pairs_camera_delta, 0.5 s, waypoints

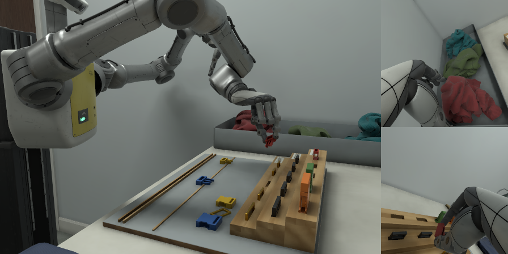R 206 21 814, 23 95 -23, 40 -31 -86, 13, tips 15 28 134, 17 66 135, 7 49 68, -11 46 60. L 142 -219 1291, 0 98 19, -100 0 3, 104, tips 9 10 133, 25 -112 135, 6 -113 135, -11 -113 131. Base. Camera 329, 0 -98 -19

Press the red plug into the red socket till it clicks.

R: position x=+103 y=-20 z=+42 rotation rx=+17.1 ry=+29.7 rz=-22.9 grip=-13 thumb thumb_x=+5 thumb_y=+43 thumb_z=-19 index index_x=+7 index_y=-40 index_z=-22 middle middle_x=+0 middle_y=+0 middle_z=+0 ring ring_x=+0 ring_y=-1 ring_z=+0 | L: position x=+0 y=+0 z=-1 rotation rx=+0.5 ry=+0.0 rz=+0.1 | base forward=+0 left=-1 turn_left=+0.0
